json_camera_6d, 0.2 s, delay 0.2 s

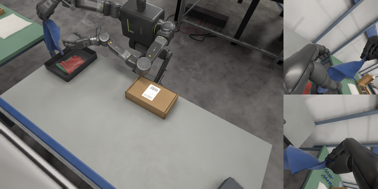R -586 -457 1149, -54 27 80, -51 65 -56, 0, tips 15 39 125, 22 50 126, 2 48 126, -13 47 122, -28 49 109. L -457 -362 1199, -88 -38 29, 48 -69 53, 86, tips 15 4 124, 21 -97 125, 4 -97 125, -12 -97 121, -28 -97 106. Base. Camera 1883, 3 -59 -80
{"right": {"position": [-0.586, -0.457, 1.149], "rotation": [0.670, 0.708, 0.221, -0.505, 0.654, -0.563], "gripper": 0.000, "thumb": [0.015, 0.039, 0.125], "index": [0.022, 0.050, 0.126], "middle": [0.002, 0.048, 0.126], "ring": [-0.013, 0.047, 0.122], "little": [-0.028, 0.049, 0.109]}, "left": {"position": [-0.457, -0.362, 1.199], "rotation": [0.001, -0.609, -0.793, 0.483, -0.694, 0.534], "gripper": 0.086, "thumb": [0.015, 0.004, 0.124], "index": [0.021, -0.097, 0.125], "middle": [0.004, -0.097, 0.125], "ring": [-0.012, -0.097, 0.121], "little": [-0.028, -0.097, 0.106]}, "base": [0.000, 0.000, 0.000]}

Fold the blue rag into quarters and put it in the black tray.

{"right": {"position": [-0.586, -0.457, 1.148], "rotation": [0.670, 0.708, 0.221, -0.505, 0.654, -0.563], "gripper": 0.000, "thumb": [0.019, 0.072, 0.108], "index": [0.019, 0.031, 0.117], "middle": [0.005, 0.038, 0.121], "ring": [-0.013, 0.047, 0.122], "little": [-0.028, 0.049, 0.109]}, "left": {"position": [-0.457, -0.362, 1.199], "rotation": [0.001, -0.610, -0.793, 0.483, -0.694, 0.534], "gripper": 0.086, "thumb": [0.015, 0.004, 0.124], "index": [0.021, -0.097, 0.125], "middle": [0.004, -0.097, 0.125], "ring": [-0.012, -0.097, 0.121], "little": [-0.027, -0.097, 0.106]}, "base": [0.000, 0.000, 0.000]}
